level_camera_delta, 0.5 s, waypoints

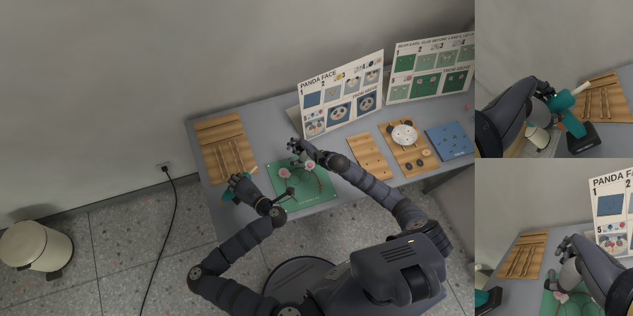R 187 1279 567, -76 65 -8, -10 0 99, 19, tips 17 23 106, 17 71 108, 7 43 74, -10 40 66, -21 39 60. L -1 1235 428, -32 85 43, 61 53 -59, 35, tips 17 -24 124, 21 -74 126, 4 -75 126, -13 -75 121, -27 -70 109. Base. Camera 1440, -1 92 40, 100 1 0

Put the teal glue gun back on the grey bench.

R500500500500500500501t500499501i500500500m500500499r500500500l501500499 L500525500495500507485t502459482i500524494m500508498r500504499l500500500 B500500500
